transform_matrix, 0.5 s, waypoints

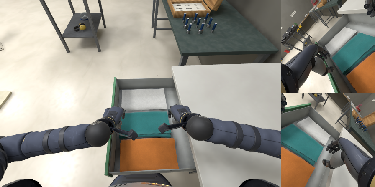R 379 -146 842, 3 0 -100, 99 11 3, 34, tips 15 23 124, 21 71 125, 4 72 126, -12 71 121, -28 73 109. L 379 93 833, 10 -1 -99, -98 16 -11, 34, tips 15 -23 124, 21 -71 125, 4 -71 125, -12 -72 121, -28 -73 109. Base. Head 0 54. Camera 123 0 1409, 59 0 -81, 0 -100 0
right matrix: -0.111 0.993 0.032 0.379 0.994 0.111 0.000 -0.146 -0.004 0.032 -0.999 0.842; gripper: 0.034; thumb: 0.015 0.023 0.124; index: 0.021 0.071 0.125; middle: 0.004 0.072 0.126; ring: -0.012 0.071 0.121; little: -0.028 0.073 0.109
left matrix: -0.164 -0.981 0.105 0.379 -0.986 0.164 -0.009 0.093 -0.008 -0.105 -0.994 0.833; gripper: 0.034; thumb: 0.015 -0.023 0.124; index: 0.021 -0.071 0.125; middle: 0.004 -0.071 0.125; ring: -0.012 -0.072 0.121; little: -0.028 -0.073 0.109
base: 0.000 0.000 0.000
head: 0.000 0.944

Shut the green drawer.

right matrix: 0.039 0.998 0.058 0.403 0.999 -0.039 -0.004 -0.184 -0.001 0.058 -0.998 0.874; index: 0.021 0.072 0.125; middle: 0.004 0.071 0.126; ring: -0.012 0.072 0.121; little: -0.028 0.072 0.109
left matrix: -0.609 -0.731 0.308 0.403 -0.793 0.556 -0.250 0.194 0.011 -0.396 -0.918 0.846
head: 0.000 0.942
